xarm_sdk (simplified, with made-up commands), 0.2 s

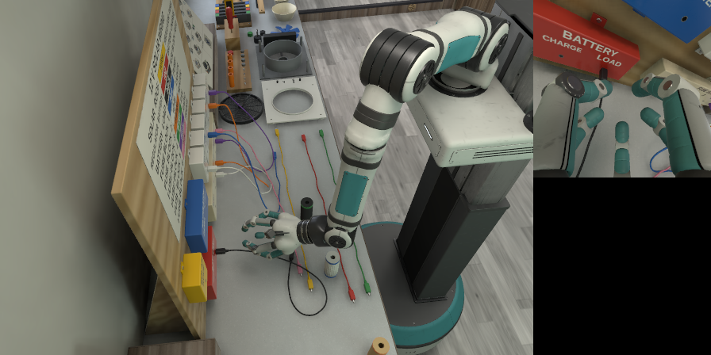R 598 205 165, 83 -31 -45, -47 -84 -28, 47, tips 0 -32 147, 30 -9 146, 19 26 147, -18 25 146, -30 -10 147. Base. Camera 561 767 1059, -1 -65 -76, -100 8 -5
arm.set_servo_cartesian([597.6, 204.6, 165.0, -148.3, -57.9, -56.7])
arm.set_gripper_position(252)
arm.move_thumb(0.0, -31.5, 146.6)
arm.move_index(29.7, -9.3, 146.4)
arm.move_middle(18.5, 25.6, 146.8)
arm.move_ring(-18.3, 25.1, 146.5)
arm.move_little(-29.9, -9.6, 146.9)
base.move(0.0, 0.0, 0.0)

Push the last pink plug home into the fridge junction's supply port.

arm.set_servo_cartesian([584.3, 208.6, 166.7, -150.1, -56.9, -64.0])
arm.set_gripper_position(254)
arm.move_thumb(0.0, -31.4, 145.9)
arm.move_index(29.8, -9.3, 146.4)
arm.move_middle(18.5, 25.6, 146.9)
arm.move_little(-30.3, -9.4, 146.1)
